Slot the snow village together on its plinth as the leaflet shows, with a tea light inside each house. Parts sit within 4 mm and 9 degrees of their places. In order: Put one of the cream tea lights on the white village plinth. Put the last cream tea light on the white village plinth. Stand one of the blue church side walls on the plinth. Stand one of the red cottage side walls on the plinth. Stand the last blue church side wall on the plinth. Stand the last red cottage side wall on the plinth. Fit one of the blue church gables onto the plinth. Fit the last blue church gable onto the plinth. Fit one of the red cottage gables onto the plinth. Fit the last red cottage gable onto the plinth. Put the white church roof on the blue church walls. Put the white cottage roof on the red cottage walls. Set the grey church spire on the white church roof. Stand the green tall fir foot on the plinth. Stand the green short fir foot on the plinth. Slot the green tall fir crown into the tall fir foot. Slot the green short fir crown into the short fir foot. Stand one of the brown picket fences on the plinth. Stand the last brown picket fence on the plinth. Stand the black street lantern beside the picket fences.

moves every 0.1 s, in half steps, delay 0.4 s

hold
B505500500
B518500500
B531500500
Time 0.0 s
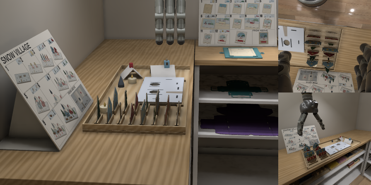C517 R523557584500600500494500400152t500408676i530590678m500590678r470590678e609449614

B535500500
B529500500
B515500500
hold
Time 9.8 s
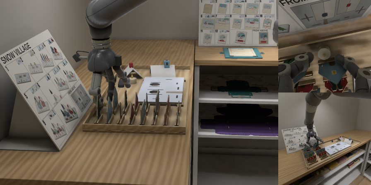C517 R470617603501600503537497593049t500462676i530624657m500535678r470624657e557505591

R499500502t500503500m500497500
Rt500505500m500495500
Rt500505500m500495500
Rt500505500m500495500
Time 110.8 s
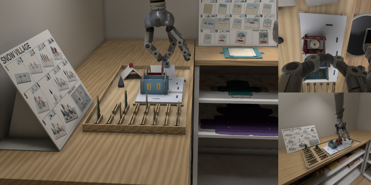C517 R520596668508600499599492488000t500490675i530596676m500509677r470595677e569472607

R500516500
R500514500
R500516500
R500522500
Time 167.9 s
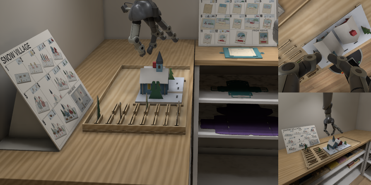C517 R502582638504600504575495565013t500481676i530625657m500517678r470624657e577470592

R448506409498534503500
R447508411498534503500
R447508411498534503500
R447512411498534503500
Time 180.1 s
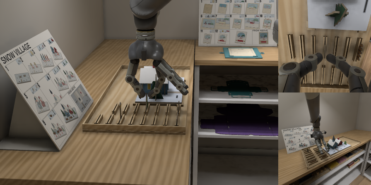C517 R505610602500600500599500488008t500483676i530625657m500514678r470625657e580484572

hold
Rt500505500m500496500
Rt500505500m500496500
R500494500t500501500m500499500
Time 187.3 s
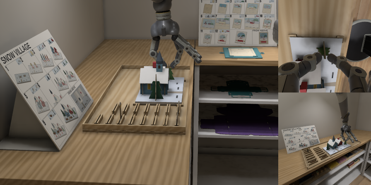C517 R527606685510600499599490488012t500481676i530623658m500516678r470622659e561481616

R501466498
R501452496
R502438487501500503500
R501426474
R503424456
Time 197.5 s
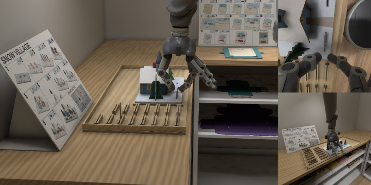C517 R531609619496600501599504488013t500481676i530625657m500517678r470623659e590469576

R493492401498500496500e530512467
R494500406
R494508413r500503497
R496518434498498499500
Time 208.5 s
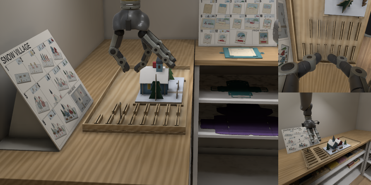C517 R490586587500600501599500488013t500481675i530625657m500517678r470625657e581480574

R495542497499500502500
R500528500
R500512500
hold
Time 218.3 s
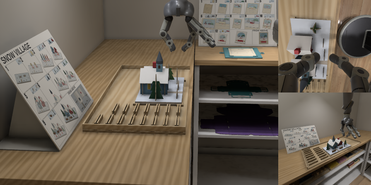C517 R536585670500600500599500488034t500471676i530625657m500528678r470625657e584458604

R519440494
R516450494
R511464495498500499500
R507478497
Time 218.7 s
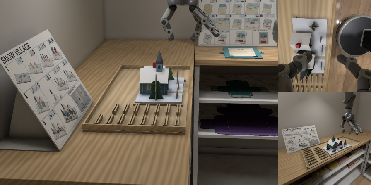C517 R540572668500600500599501488060t500458676i530625657m500540678r470625657e595451603

R503490499
R500496500
hold
hold
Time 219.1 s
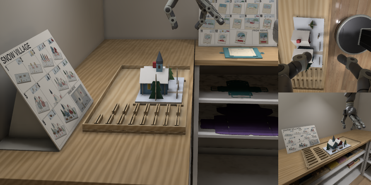C517 R543564667500600500599500488060t500457676i530625657m500541678r470625657e602447604

hold
hold
hold
hold
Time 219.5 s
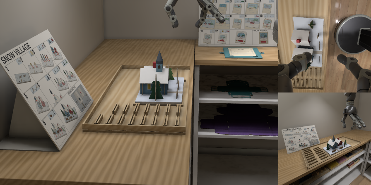C517 R543563667500600500599500488060t500457676i530625657m500541678r470625657e603447604

hold
hold
hold
hold
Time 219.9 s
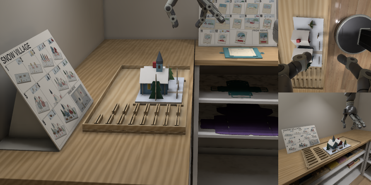C517 R543563667500600500599500488060t500457676i530625657m500541678r470625657e603447604

hold
hold
hold
hold
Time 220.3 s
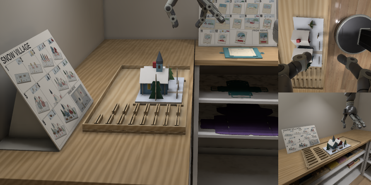C517 R543563667500600500599500488060t500457676i530625657m500541678r470625657e603447604

done
